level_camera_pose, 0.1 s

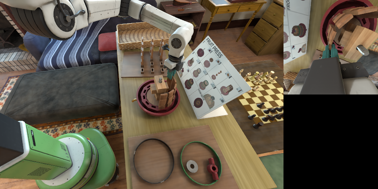R 156 533 501, 0 100 0, -78 0 -62, 8. Base. Camera 705, -1 82 57, 100 1 0
R539633375500600500422500438008 B500500500

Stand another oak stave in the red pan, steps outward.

R539633375500600501422500438026
